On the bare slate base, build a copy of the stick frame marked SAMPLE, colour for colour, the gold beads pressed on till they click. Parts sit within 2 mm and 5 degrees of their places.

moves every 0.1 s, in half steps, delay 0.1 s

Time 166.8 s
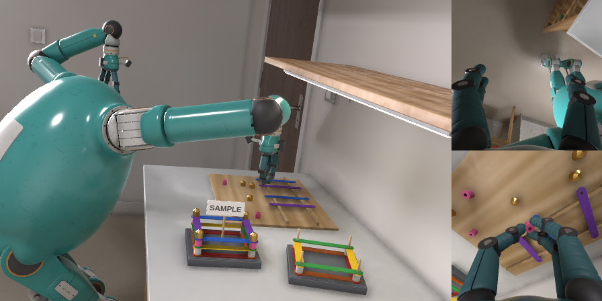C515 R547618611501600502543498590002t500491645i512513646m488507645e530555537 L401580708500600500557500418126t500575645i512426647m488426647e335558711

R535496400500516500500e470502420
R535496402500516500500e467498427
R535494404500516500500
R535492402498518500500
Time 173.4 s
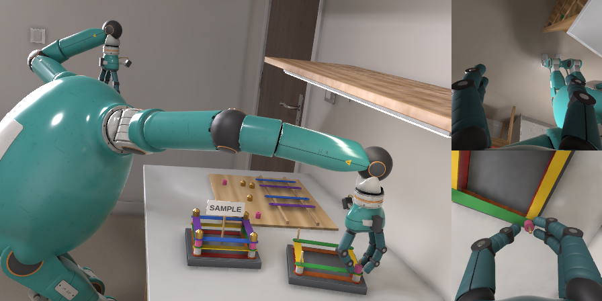C515 R588623490505600506593493537020t500482645i512518646m488518646e511558501 L401580708500600500557500418126t500575645i512426647m488426647e335558711

R498460502
R497442506
R489448527
R470478561
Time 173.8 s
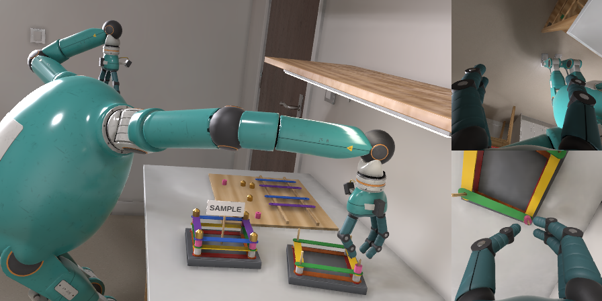C515 R587613492505600506593493537019t500482645i512518646m488518646e510557500 L401580708500600500557500418126t500575645i512426647m488426647e335558711

R459498585498498500500
R456502593
R454502595500500502500
R453502597
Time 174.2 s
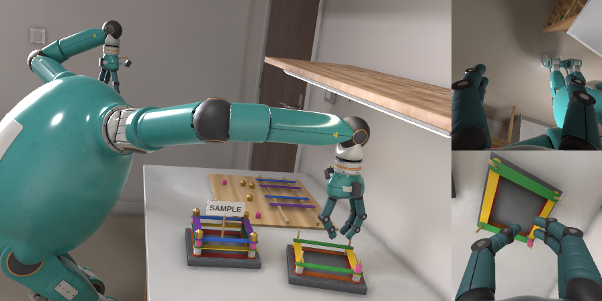C515 R579612510506600505592493537019t500482645i512518646m488518646e502553494 L401580708500600500557500418126t500575645i512426647m488426647e335558711

R454502595e493502493
R454502595500500502500 Le497494496
R456502595
R453506597
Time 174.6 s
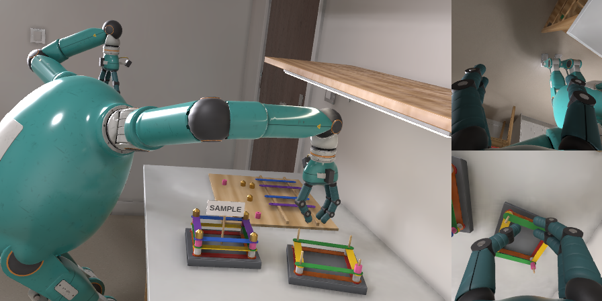C515 R569612532505600504593494537019t500482645i512518646m488518646e499552493 L401580708500600500557500418126t500575645i512426647m488426647e335557711

R454508595500500502500
R456508595
R456510593
R456510593499500504500
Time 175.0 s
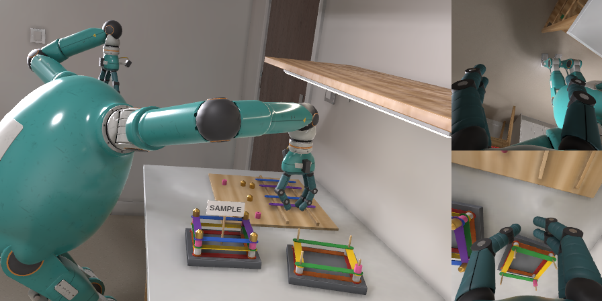C515 R559614553504600503593495537019t500482645i512518646m488518646e503552496 L401580708500600500557500418126t500575645i512426647m488426647e334557710

R456510595
R456510595
R456510595
R456510593
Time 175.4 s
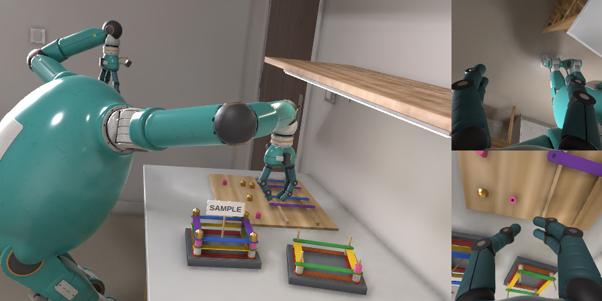C515 R549616574503600503593497537019t500482645i512518646m488518646e512555503 L401580708500600500557500418126t500575645i512426647m488426647e334557710

R456510593500500502500e546508564
R456510593
R455508597
R456510595500500502500
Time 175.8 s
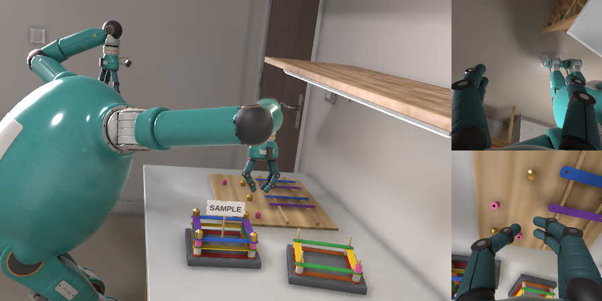C515 R539618595502600502593498537019t500482645i512518646m488518646e523557517 L401580708500600500557500418126t500575645i512426647m488426647e335557710

R456510595
R456510593500500502500
R456510595e522504600
R456510593
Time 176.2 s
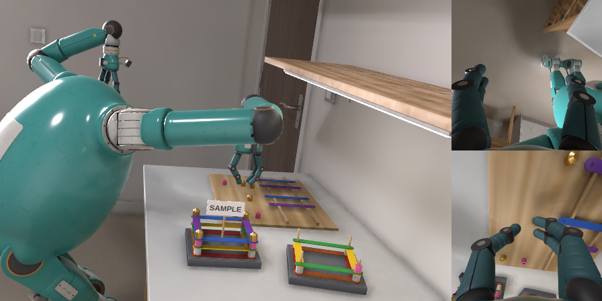C515 R529620616500600501593499537019t500482645i512518646m488518646e531561538 L401580708500600500557500418126t500575645i512426647m488426647e335557711

R458508593500500500500
R458508589
R462508578500500502500
R472506561
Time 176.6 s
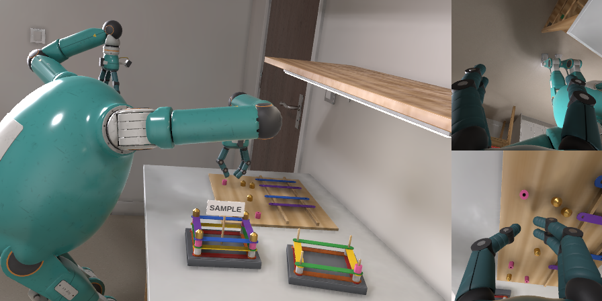C515 R519622637500600500593500537019t500482645i512518646m488518646e534562560 L401580708500600500557500418126t500575645i512426647m488426647e335557711

R480504544
R489502523
R497502510
hold
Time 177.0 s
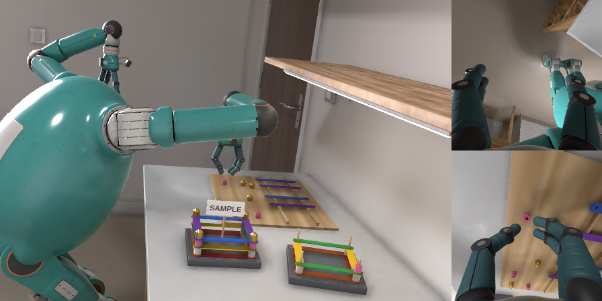C515 R516623645500600500593500537019t500482645i512518646m488518646e532564570 L401580708500600500557500418126t500575645i512426647m488426647e335557711

hold
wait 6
R498502500
hold
hold
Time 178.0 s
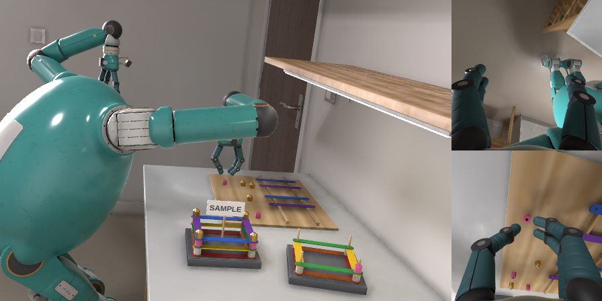C515 R516623645500600500593500537019t500482645i512518646m488518646e532564571 L401580708500600500557500418126t500575645i512426647m488426647e335557711

hold
R498510502
R496522503
R494530501
